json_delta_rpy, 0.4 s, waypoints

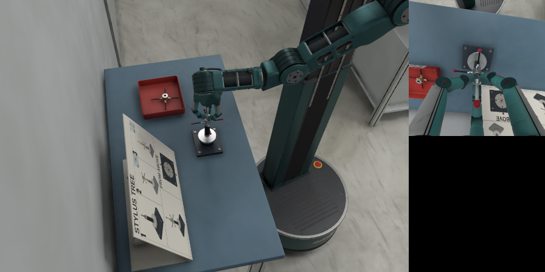R -113 -491 172, 0 0 -100, 77 -64 0, 12, tips 0 -14 152, 13 7 152, -13 7 153. Base. Camera 664 -918 1254, -52 28 -81, 46 89 1

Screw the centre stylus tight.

{"arm": {"position": {"x": 0.0, "y": -0.7, "z": -0.4}, "rotation": {"roll": -0.4, "pitch": -0.4, "yaw": 45.4}, "grip": 0.14, "thumb": {"thumb_x": 0.0, "thumb_y": -5.9, "thumb_z": 0.3}, "index": {"index_x": 4.6, "index_y": 2.5, "index_z": -0.6}, "middle": {"middle_x": -4.7, "middle_y": 3.1, "middle_z": -0.4}}}
